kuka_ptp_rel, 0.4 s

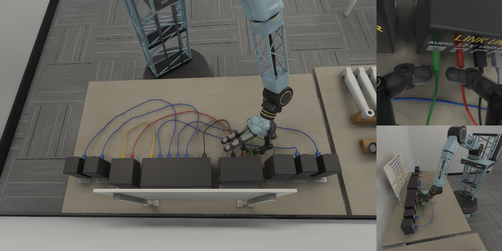R joints -4 66 4 86 92 -42 23, 890 -76 39, 38 -59 -71, -59 -75 31, 17, tips 0 -21 158, 30 125 157, 0 19 160, -30 123 159. Torso joints 570. Base. Camera 992 -383 976, -36 14 -92, 53 85 -7

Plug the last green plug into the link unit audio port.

PTP_REL {A1 0.06, A2 0.23, A3 0.10, A4 -0.20, A5 0.14, A6 -0.10, A7 -0.52}
GRIP(15.2)
SET_thumb({thumb_x 0.0, thumb_y 2.0, thumb_z -0.6})
SET_middle({middle_x 0.0, middle_y -2.3, middle_z -0.2})
